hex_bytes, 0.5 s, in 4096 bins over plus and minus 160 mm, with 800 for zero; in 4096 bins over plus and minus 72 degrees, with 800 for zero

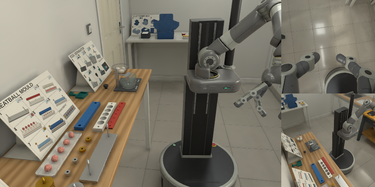R 472 466 721, -18 90 -39, -93 -3 36, 37, tips 0 -31 176, 30 124 157, 0 29 178, -30 125 157. Base. Camera 1556, -2 45 89, 100 5 0

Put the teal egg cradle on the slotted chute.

800800800800800800C1280080080080080080080080080080080080089E8007DF
